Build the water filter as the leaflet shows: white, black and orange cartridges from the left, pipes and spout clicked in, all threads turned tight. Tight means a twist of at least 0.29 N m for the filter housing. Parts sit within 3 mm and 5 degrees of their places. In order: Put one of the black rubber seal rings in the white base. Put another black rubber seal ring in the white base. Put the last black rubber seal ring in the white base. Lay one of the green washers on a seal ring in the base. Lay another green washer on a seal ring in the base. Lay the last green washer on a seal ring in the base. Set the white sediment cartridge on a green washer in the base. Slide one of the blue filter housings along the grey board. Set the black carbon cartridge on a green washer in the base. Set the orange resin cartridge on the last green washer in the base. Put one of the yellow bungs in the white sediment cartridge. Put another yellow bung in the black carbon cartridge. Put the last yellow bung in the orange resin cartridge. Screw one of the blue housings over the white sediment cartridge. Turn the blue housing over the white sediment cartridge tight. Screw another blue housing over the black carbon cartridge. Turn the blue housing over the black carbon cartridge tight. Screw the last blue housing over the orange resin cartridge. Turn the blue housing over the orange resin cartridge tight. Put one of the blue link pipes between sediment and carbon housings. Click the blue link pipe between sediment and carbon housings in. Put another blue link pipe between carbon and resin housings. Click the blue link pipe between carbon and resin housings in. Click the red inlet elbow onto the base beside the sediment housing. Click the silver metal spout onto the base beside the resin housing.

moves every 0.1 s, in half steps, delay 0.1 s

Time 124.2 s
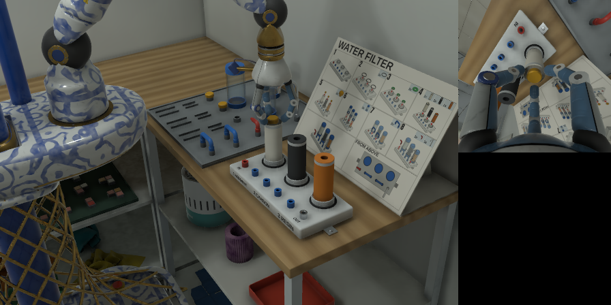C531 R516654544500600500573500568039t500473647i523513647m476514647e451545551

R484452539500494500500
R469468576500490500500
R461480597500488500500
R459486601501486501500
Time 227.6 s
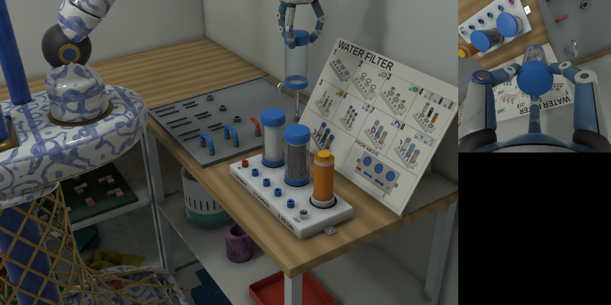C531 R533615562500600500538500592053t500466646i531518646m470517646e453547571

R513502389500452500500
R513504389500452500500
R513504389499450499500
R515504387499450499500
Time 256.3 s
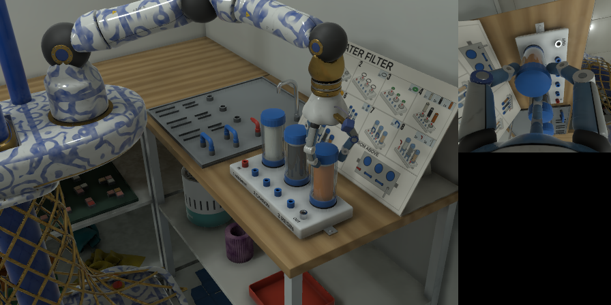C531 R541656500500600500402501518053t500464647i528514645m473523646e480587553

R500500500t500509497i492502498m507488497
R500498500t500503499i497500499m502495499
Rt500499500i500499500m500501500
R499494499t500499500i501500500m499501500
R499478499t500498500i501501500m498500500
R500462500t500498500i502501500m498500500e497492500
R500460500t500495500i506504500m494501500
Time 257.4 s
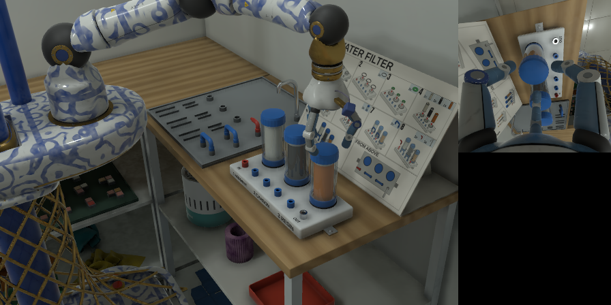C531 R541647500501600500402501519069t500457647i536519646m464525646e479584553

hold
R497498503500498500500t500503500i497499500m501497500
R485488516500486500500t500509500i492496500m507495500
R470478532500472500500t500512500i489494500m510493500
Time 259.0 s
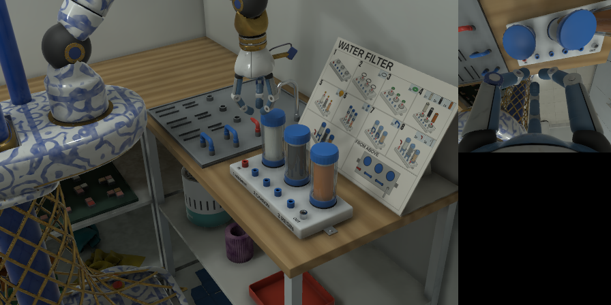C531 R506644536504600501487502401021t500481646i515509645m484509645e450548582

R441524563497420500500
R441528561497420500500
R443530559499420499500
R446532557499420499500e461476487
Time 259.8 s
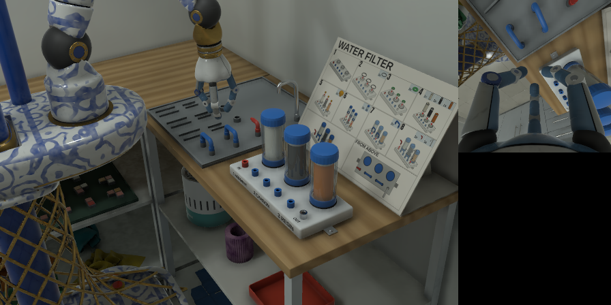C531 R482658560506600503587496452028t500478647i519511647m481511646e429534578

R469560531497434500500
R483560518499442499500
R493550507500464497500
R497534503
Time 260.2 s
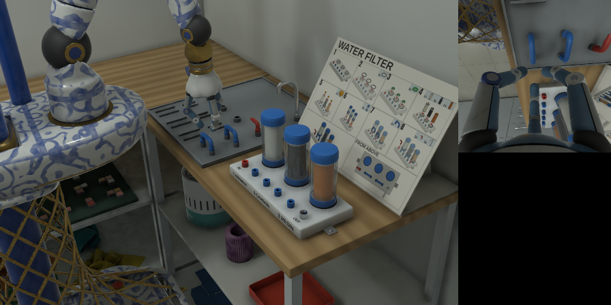C531 R477671566506600503600495496028t500478647i519511647m481511646e435537577

R497516500
hold
hold
hold
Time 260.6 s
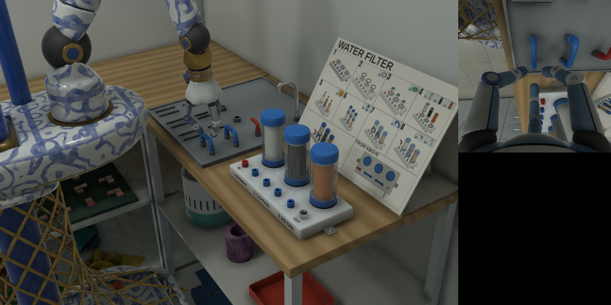C531 R477674566506600503600494498028t500478647i519511647m481511646e439538575

hold
R499518501
R497536503
R500542503
R499540501
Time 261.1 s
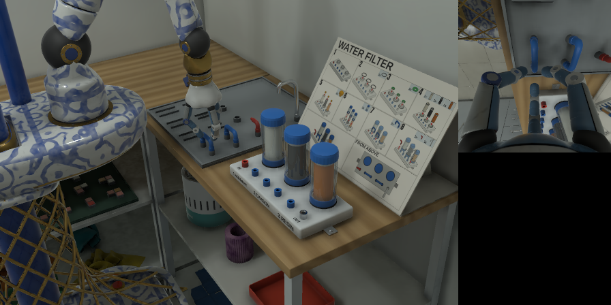C531 R476678566506600503600494498028t500478647i519511647m481511646e443540574

R499534501
R500526500
R500512500
hold
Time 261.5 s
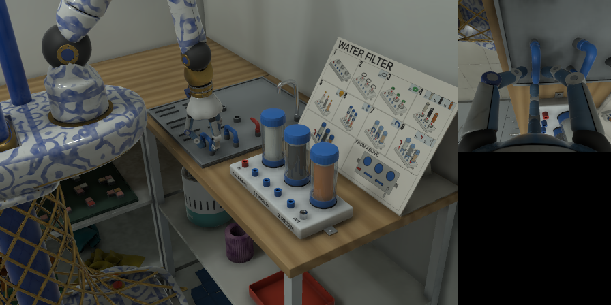C531 R476685566506600503600494498028t500478647i519511647m481511646e451545570

hold
R500500500t500505500i495497500m504498500
hold
Rt500505500m504498500
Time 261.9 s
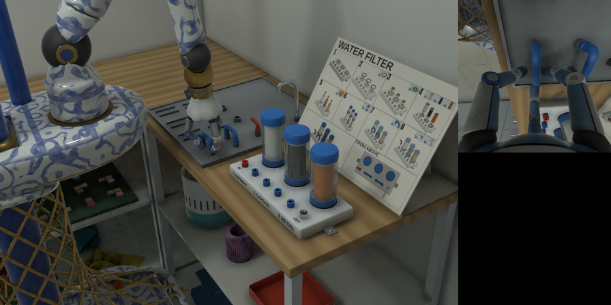C531 R476686566506600503600494498027t500478647i518511647m481511646e451545569

Rt500505500i495497500m504498500
Rt500505500i495497500m504498500
Rt500505500i495497500m504498500
Rt500505500i495497500m504498500
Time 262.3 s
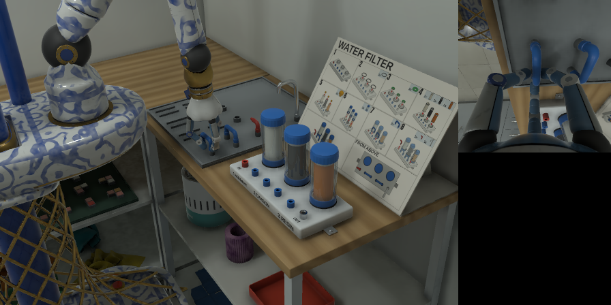C531 R476686566506600503600494498014t500485647i512507647m486508647e451545569

Rt500505500i499500499m500500499
R500500500501500501500t500505500
Rt500503498i493496496m506497497
Rt500506496i486492493m513493494
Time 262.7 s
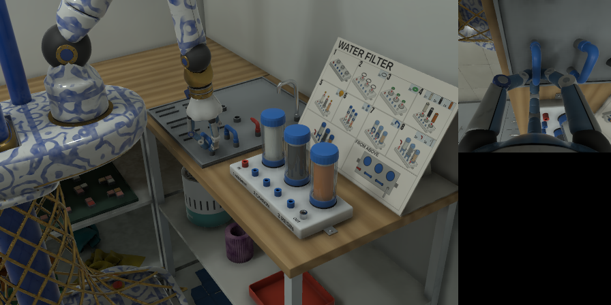C531 R476686566506600503600494498010t500490647i511507647m486508647e451545569

Rt500510493i481488489m518489490
R500494500t500511493m518490490
R500486500i482491489m518492490
R502480496
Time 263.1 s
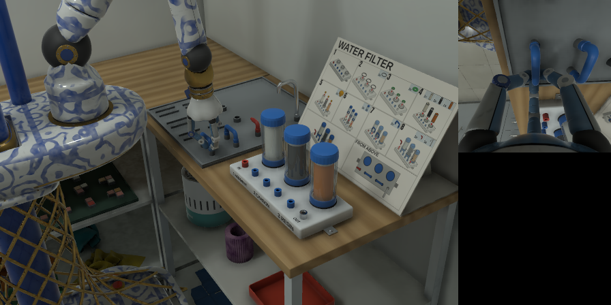C531 R476685566506600504600494498006t500491646i509504647m488506646e451545569

R505478490
R514478474e488492508
R528480448e500498494
R544482426e510504481
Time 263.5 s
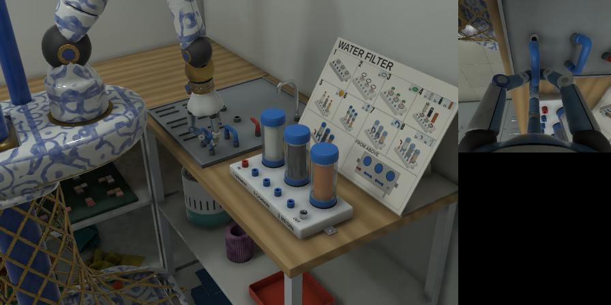C531 R478681564506600504600494498006t500491645i509504647m488506646e447543571

R550480409e514508471
R553478404499498499500e519510467
R555478402
R553478404i482493489
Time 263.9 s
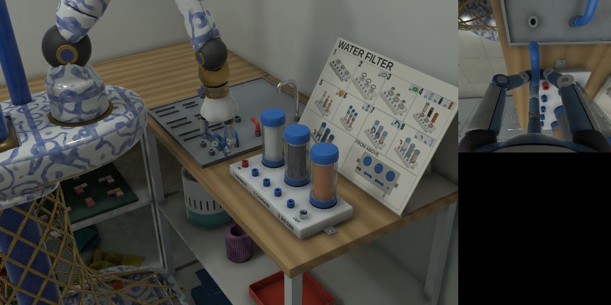C531 R488676546506600504600494498006t500491645i509504647m488506646e450544565

R553478404
R553480409
R551488419
R544498442
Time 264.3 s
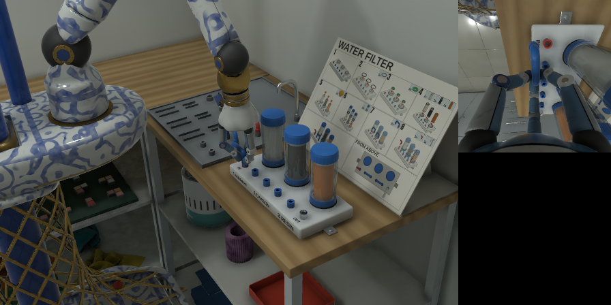C531 R499671525506600504600494499006t500491645i509505647m488506646e456548557

R534510469
R520512490m518493490
R510506499
hold
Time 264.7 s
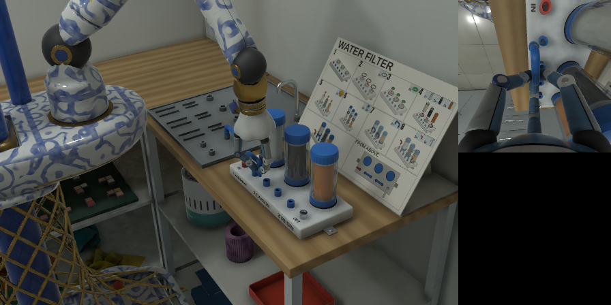C531 R507673517506600503600494499006t500491645i509505647m488506646e461553553

hold
hold
hold
R510504508500504500500
R518508514500508500500t500510495i481494489m518493491
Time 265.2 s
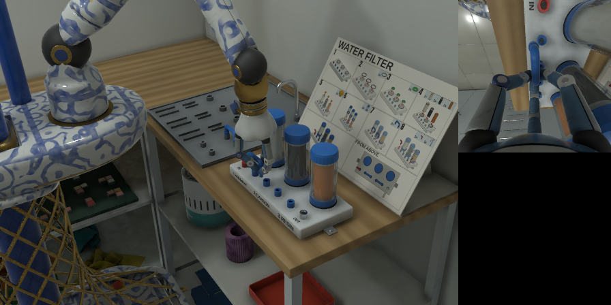C531 R507673517506600503600494499006t500491645i509505647m488506646e461553553

R515512514500506500500
R510514508501504499500
R503516503
R500516500
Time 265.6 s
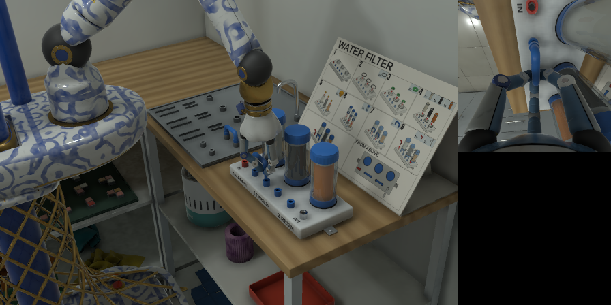C531 R510675519507600503600494494006t500491645i509505647m488506647e463556555

R499516501
R500516500
R500510500
Rm519493489
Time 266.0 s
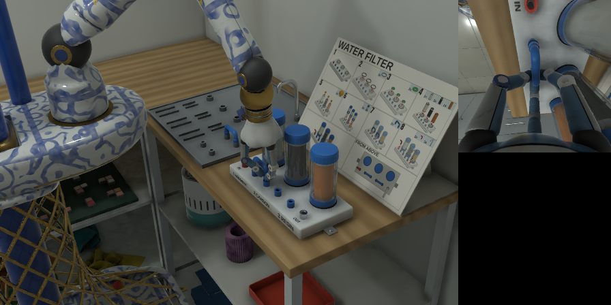C531 R510679519507600504600494494006t500491645i509505647m487507647e464557554

hold
hold
Rt500505497i490497495m510496495
Rt500501500i499500500m500500501
Rt500499500i501500500m499500500
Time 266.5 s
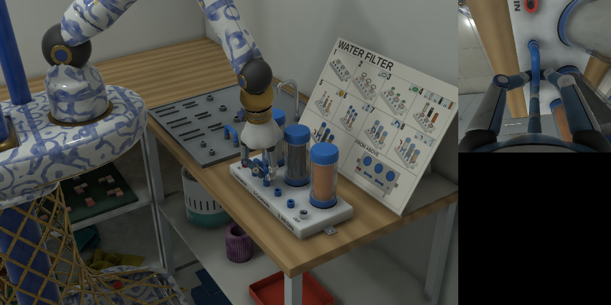C531 R510679519507600504600493494007t500491645i509505647m487507647e465558554

Rt500498500i501501500m499501500
Rt500498499i501501499m498501499
Rt500497499i502502499
Rt500491500i509505499m493505499
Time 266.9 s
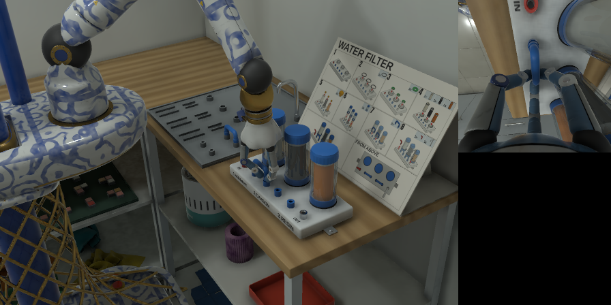C531 R510679519507600504600493494011t500489645i511506647m485508647e465558554

Rt500490501m494504500
Ri507504500m496503500
Rt500496501
hold
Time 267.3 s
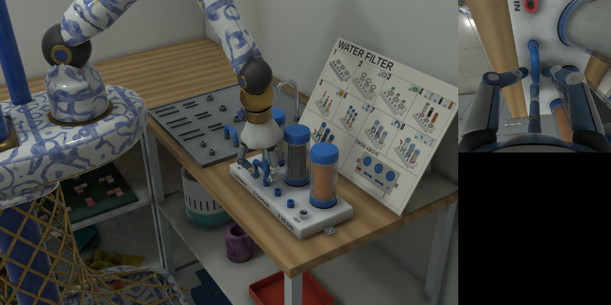C531 R510679519507600504600493494029t500479646i520511646m480512646e465558554

hold
R500498500t500499500
R500496500
R500490500e498498510
R500478500
R500468500
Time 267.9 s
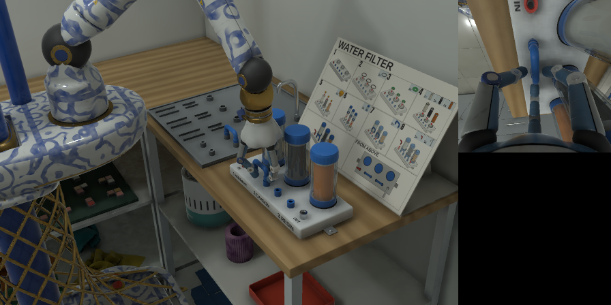C531 R510678519507600504600493494030t500478646i520511646m480512646e464557554

R500462500
R500466500
R500472500
R500482500
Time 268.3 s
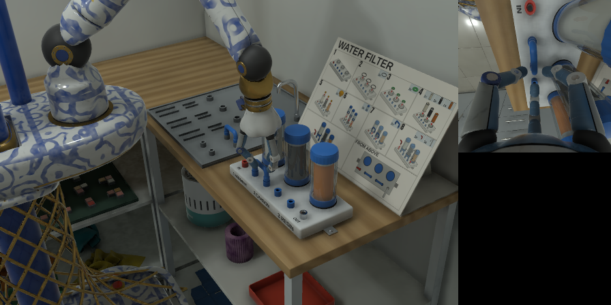C531 R510671519507600504600493494030t500478646i520511646m480512646e461554556

hold
hold
hold
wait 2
R498500504500498500500t500504500i496498500m504498500
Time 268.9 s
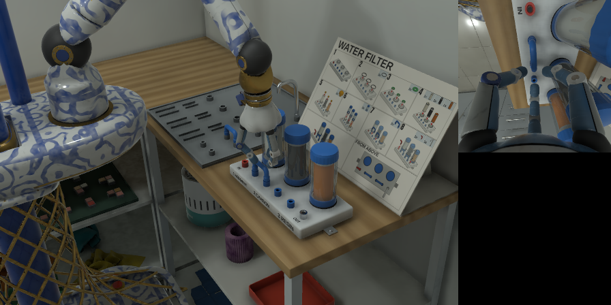C531 R510669519507600504600493494030t500478646i520511646m480512646e460553557

R495500510
R494500514499496501500t500504500i496498500m504498500
R494500514t500504500i496498500m504497500
R495500510500498500500t500504500i496498500m504497500
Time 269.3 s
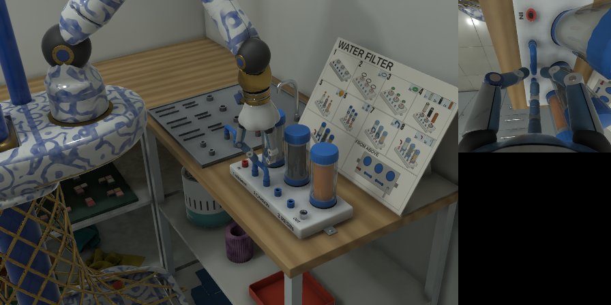C531 R509669522506600503600494496022t500482646i516510646m484510647e460552557

R495500507500498500500t500504500i496498500m504497500
R495500507500496500500t500504500i496497500m504498500
R497500508t500504500i496497500m505498500
R497506505t500504500i496497500m505498500
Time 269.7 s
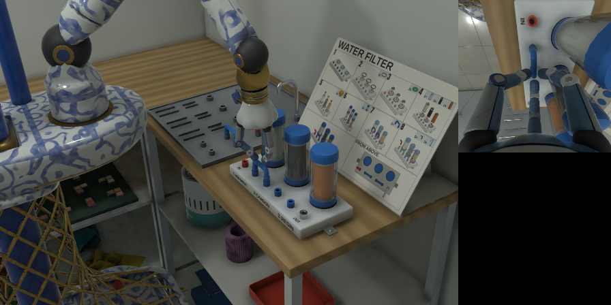C531 R508669523506600503600494498011t500487646i512507647m488507647e459551558

R499514501t500504500i496498500m505497500
R500518500t500504500i495498500m505497500
R500516500t500504500i495498500m505497500
R500508500t500504501i495497500
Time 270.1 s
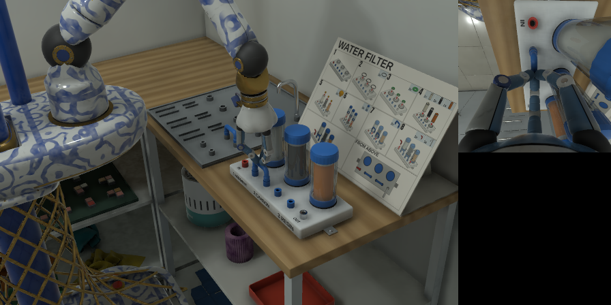C531 R508672524506600503600494498001t500491646i508504647m493504647e460552558

Rt500502499i496498498m503498498
Rt500505498i493496496m506496497
Rt500505497i492496496m507496497
R499506501
R500510503t500505498
R500516503i493496496m506496497
R498522504
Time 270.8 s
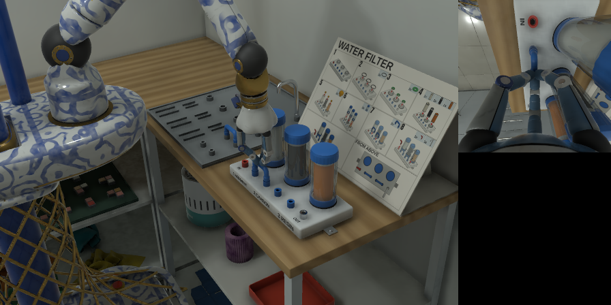C531 R508672523507600503600493498000t500492647i507503648m495503647e460552558

R497524503
R497524503i493497497m505497498
Rt500505498
Ri493497497
Rt500507496i490495494m508496496
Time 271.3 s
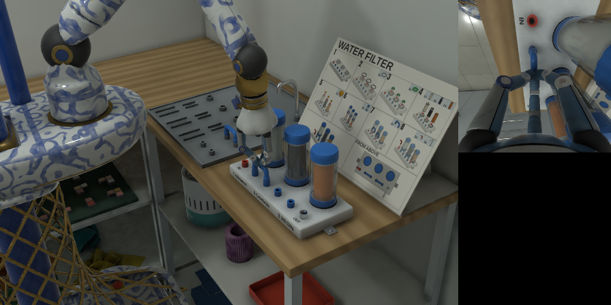C531 R509673523507600503600493498000t500492647i508504648m495503646e460553557

R497518505i490494494m507496497
R497498505t500502498i495497496m502499499
R498470504t500492499i504503498m493504501
R500432503t500486500i512507499m487507500
R496410504t500487500m487507500
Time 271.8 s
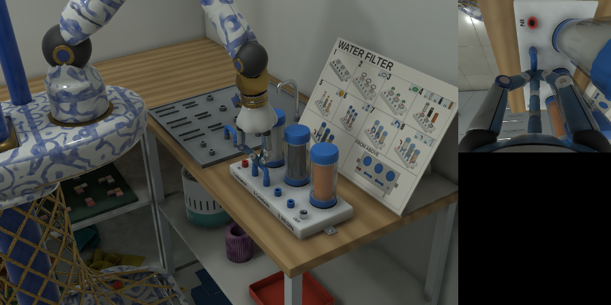C531 R508670524507600503600494498001t500491646i508504647m494504646e459551558

R479424524
R463452549
R449486569e453466537
R442512576
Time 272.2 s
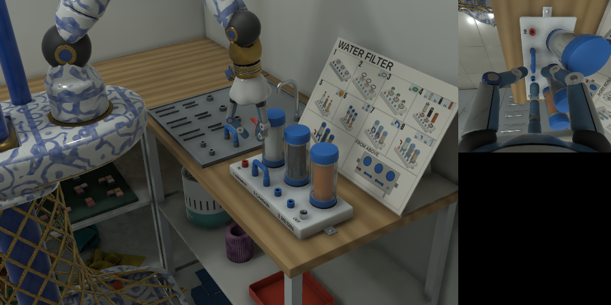C531 R504655529507600503600493498027t500478646i519511646m482510646e448542562

R449526581
R457528587
R476528594
R493528597
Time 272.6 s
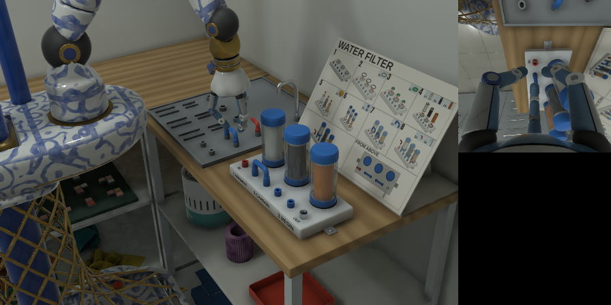C531 R493660547507600503600493498028t500478646i519511646m481511646e440537569

R502530598
R505530595
R503534578
R500540557
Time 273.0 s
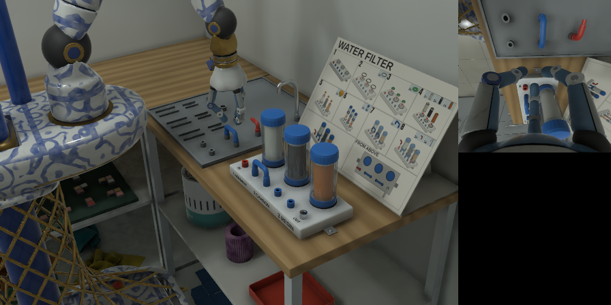C531 R493666567506600503600494498028t500478646i519511646m481511646e441540579

R500536530
R499528511
R499514501
R499504499500500500500
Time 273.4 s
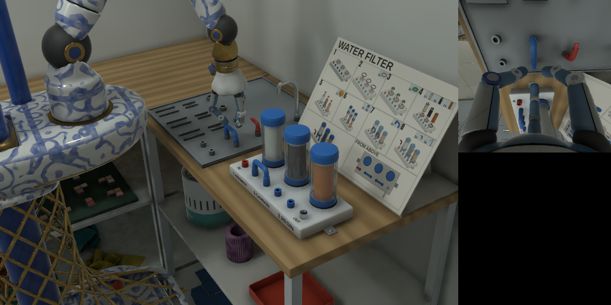C531 R493673575506600503600494498028t500478646i519511646m481511646e445544583

R500500500
hold
hold
hold
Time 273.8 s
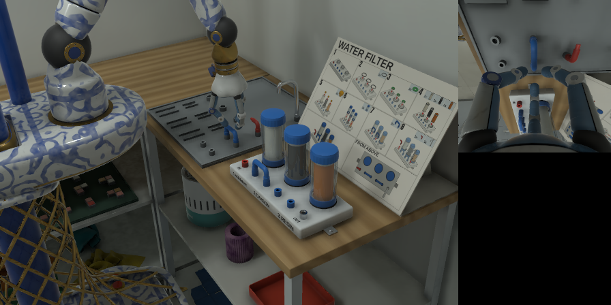C531 R493674575506600503600494498028t500478646i519511646m481511646e445544583

R501516499
R501534499
R500542500
R500540500
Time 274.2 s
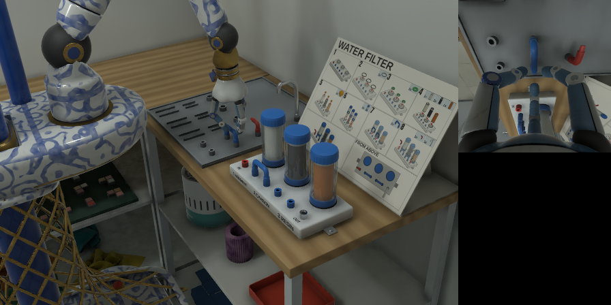C531 R493679575506600503600494498028t500478646i519511646m481511646e448546583

R500532500
R499524499
R497514500e508510500
hold
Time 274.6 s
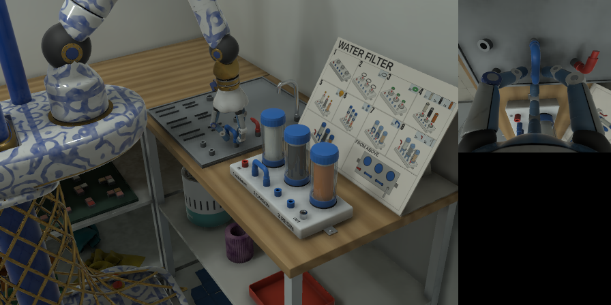C531 R493685575506600503600494498028t500478646i519511646m481511646e453551582

hold
hold
Rt500503500i498499500m502499500
Rt500505500i496498500m504498500
hold
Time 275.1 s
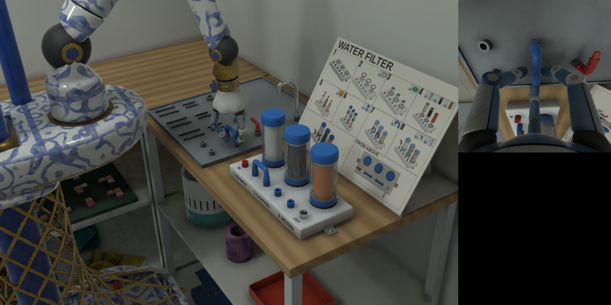C531 R493686575506600503600494498027t500478646i519511646m481511646e453551582

Rt500505500i496498500m504498500
Rt500505500i496498500m504498500
Rt500505500i496498500m504498500
Rt500505500i496497500m504498500
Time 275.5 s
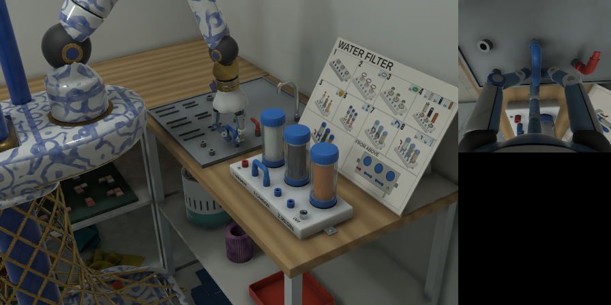C531 R493686575506600503600494498016t500485647i514508647m486508646e453551582

Rt500505500i496497500m504497500
Rt500501500i499499500m501499500
Rt500504497i493496496m507496496
Rt500509494i487493492m513493492
Rt500513493i483491489m517490489
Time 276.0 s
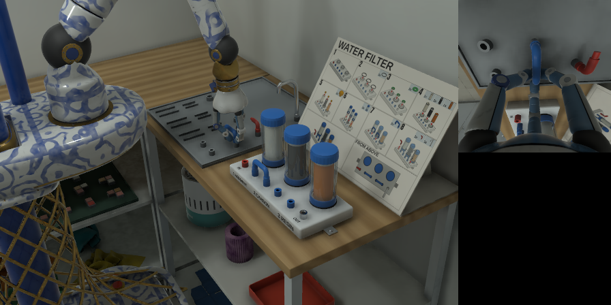C531 R493685575506600503600494498009t500489646i511506647m488507647e453551582

R500498500m516491490
R500490500t500509495i487493492m513493492
R501480501t500506497i490495494m511494494
R501476499
